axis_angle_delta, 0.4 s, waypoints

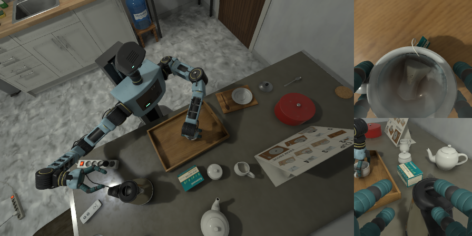R 325 -491 1066, 71 60 -37, 65 -76 1, 45, tips 19 -30 131, 19 31 131, -19 30 131, -19 -30 131. L 451 -6 810, -13 21 -97, 85 52 0, 87, tips 19 52 132, 19 -51 131, -19 -53 131, -19 51 131. Base. Camera 690 -250 1781, -36 25 -90, 76 64 -13

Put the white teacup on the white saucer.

right position: 0.0 0.0 0.0; gripper: 4.5; thumb: 0.0 0.0 0.0; index: 0.0 0.0 0.0; middle: 0.0 0.0 0.0; ring: 0.0 0.0 0.0
left gripper: 7.4; thumb: 0.0 -0.6 0.0; index: 0.0 0.8 0.0; middle: 0.0 0.6 0.0; ring: 0.0 -0.8 0.0
